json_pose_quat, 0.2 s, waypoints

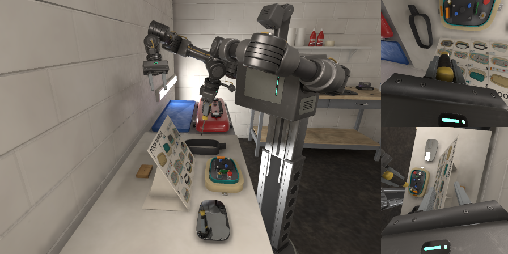R 554 -229 438, 13 51 -85, 97 -26 0, 46. L 381 -98 337, -7 -33 -94, 78 56 -26, 29. Base. Camera 987 677 625, -52 -78 -35, -83 55 0
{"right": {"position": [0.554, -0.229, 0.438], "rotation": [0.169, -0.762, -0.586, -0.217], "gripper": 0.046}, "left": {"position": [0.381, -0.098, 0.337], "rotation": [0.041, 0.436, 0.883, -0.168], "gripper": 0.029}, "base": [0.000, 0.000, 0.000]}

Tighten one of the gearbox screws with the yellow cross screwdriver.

{"right": {"position": [0.553, -0.229, 0.438], "rotation": [0.168, -0.762, -0.586, -0.218]}, "left": {"position": [0.321, -0.078, 0.302], "rotation": [0.026, 0.531, 0.844, -0.071], "gripper": 0.000}}
